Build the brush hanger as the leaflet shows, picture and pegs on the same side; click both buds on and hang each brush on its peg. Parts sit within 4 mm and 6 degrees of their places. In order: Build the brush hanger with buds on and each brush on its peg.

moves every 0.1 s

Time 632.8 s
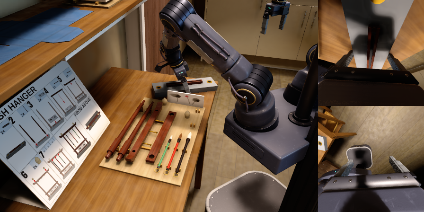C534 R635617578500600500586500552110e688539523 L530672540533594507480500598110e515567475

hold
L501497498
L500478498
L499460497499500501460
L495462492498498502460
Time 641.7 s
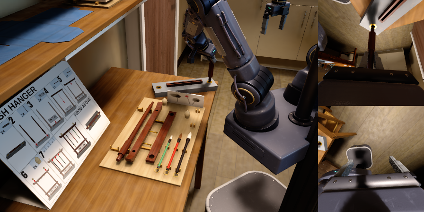C534 R635617578500600500586500552110e687539524 L561640547548574546431500572017e533547459

hold
hold
L500501499
L500502500501499500500
L500503500
L500504499
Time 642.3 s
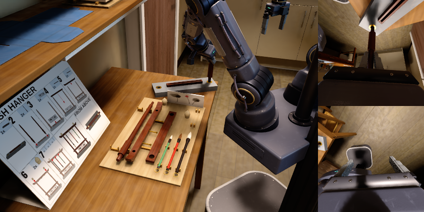C534 R635617578500600500586500552110e687539524 L561641547548574547430500572017e532548459

L500507499
L501508499
L501507499
hold
L500499499
hold
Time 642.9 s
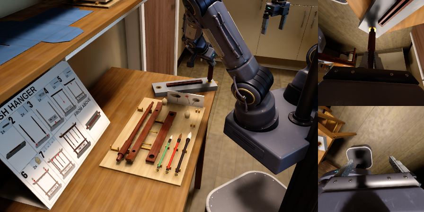C534 R635617578500600500586500552110e687539524 L561644547548574547430500572017e530549460

L500500499
L500507499
L500513499500500500521
L500511499
L500505499
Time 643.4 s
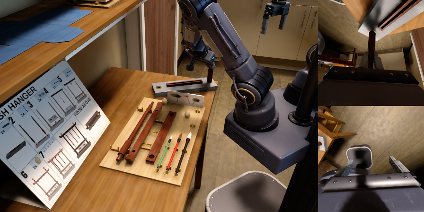C534 R635617578500600500586500552110e687539524 L561648547548574547430500572017e528551462

hold
hold
hold
hold
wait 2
L485499484499500501500
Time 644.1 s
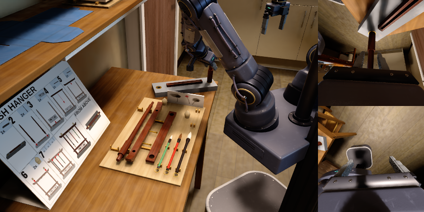C534 R635617578500600500586500552110e687539524 L561649547548574547430500572038e528551462

L469499468498500502488
L462500460494498504500
L464502459489496508500
L466503460486495510500
L467503461485495511500
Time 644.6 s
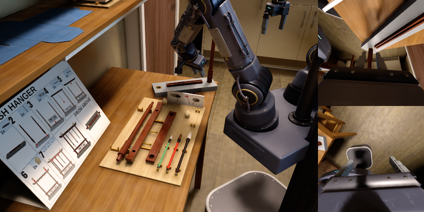C534 R635617578500600500586500552110e687539524 L544649528538584539427502568026e536545451

L467502461485494511500
L467502461485494511500
L467502460484495511500
L468501461484495511500
L469501461485495510500
